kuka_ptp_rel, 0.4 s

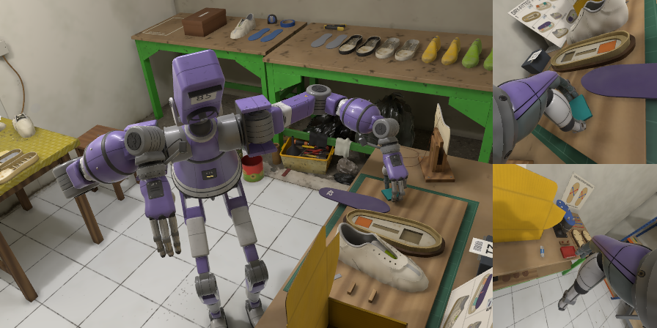R joints 144 36 -73 92 -102 98 -127, 567 -127 338, 0 0 -100, 100 0 0, 96, tips 15 -12 123, 21 106 124, 4 106 125, -13 107 122. L joints 131 127 -104 99 105 -53 -38, 265 596 27, 0 0 -100, -100 4 0, 54, tips 15 -13 124, 24 -82 126, 6 -81 125, -10 -40 66. Torso joints 344. Base. Camera 1362 -45 1032, -82 11 -57, 21 97 -11

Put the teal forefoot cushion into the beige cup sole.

L: GRIP(37.6)
L: SET_thumb({thumb_x 1.0, thumb_y -8.7, thumb_z -1.0})
L: SET_index({index_x 0.1, index_y 0.2, index_z 0.1})
L: SET_middle({middle_x 0.0, middle_y 4.5, middle_z -1.8})
L: SET_ring({ring_x 0.0, ring_y 0.0, ring_z -2.8})
